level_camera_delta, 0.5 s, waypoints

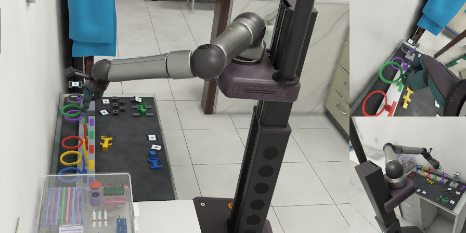R -244 852 1365, -22 98 -3, -17 0 98, 4, tips 15 32 124, 16 57 125, 7 45 63, -11 43 56, -22 42 51. Base. Camera 1812, 5 54 84, 100 -9 0

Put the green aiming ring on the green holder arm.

R503557501500500500496t502515495i502485494r501500500l501500500 B499500500
